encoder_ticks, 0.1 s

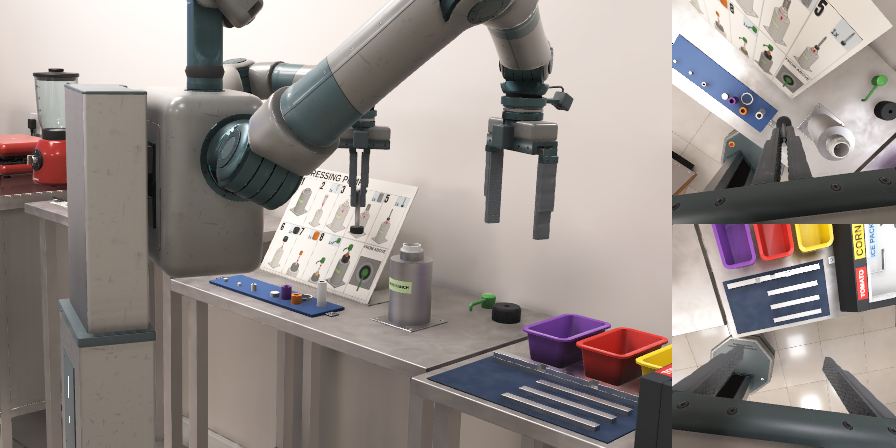R joints -27 135 33 121 -56 69 -133, 479 -312 319, 0 0 -100, 0 -100 0, 128. L joints 112 60 -101 122 -77 91 -52, 492 321 250, 0 0 -100, 92 -38 0, 9. Torso joints 699. Base. Camera -384 -1582 602, 39 90 -19, 92 -39 3
1739,3583,2419,3420,1407,2833,540,128,3317,2736,897,3435,1170,3086,1456,9,699,0,0,2048

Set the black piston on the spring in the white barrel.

1738,3582,2419,3421,1406,2831,540,128,3315,2618,909,3362,1191,3070,1499,0,700,0,0,2048
